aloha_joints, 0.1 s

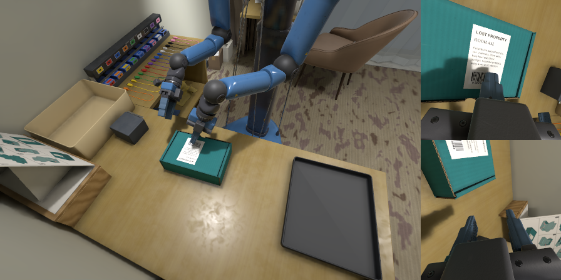R joints 2 -12 114 19 -46 -112, 541 -181 971, 82 20 -53, 51 13 85, 50. L joints -25 14 92 5 -79 42, 562 -27 934, 37 -27 -89, 22 -90 36, 0. Torso joints 763. Base. Camera 873 312 1543, -45 -37 -81, -55 83 -8
[-0.430, 0.241, 1.601, 0.089, -1.375, 0.735, 0.00, 0.038, -0.217, 1.982, 0.332, -0.799, -1.959, 0.53, 0.763, 0.000, 0.000, 0.000]

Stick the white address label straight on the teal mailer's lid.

[-0.432, 0.123, 1.809, -0.026, -1.433, 0.723, 0.43, 0.036, -0.218, 1.984, 0.330, -0.798, -1.957, 0.53, 0.763, 0.000, 0.000, 0.000]
